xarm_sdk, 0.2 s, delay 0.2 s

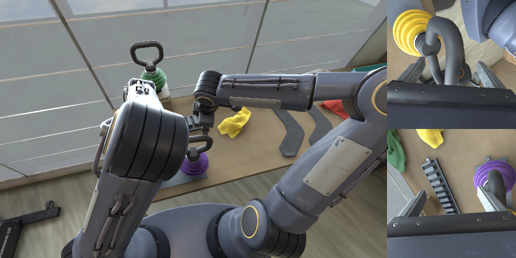R 438 -124 275, 33 -8 -94, -91 22 -34, 99. L 338 139 248, -49 28 -83, -81 19 55, 100. Base. Camera 46 -13 756, 59 -10 -80, -16 -99 0
right.set_servo_cartesian([438.1, -123.6, 275.1, -160.1, 0.0, -103.3])
right.set_gripper_position(769)
left.set_servo_cartesian([338.1, 139.4, 247.7, 146.5, 7.5, -108.3])
left.set_gripper_position(773)
base.move(0.0, 0.0, 0.0)

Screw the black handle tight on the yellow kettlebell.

right.set_servo_cartesian([436.6, -123.9, 274.0, -159.9, 0.0, -103.3])
right.set_gripper_position(773)
left.set_servo_cartesian([321.4, 110.4, 255.5, 161.5, 3.5, -107.7])
base.move(0.1, 0.0, 0.0)
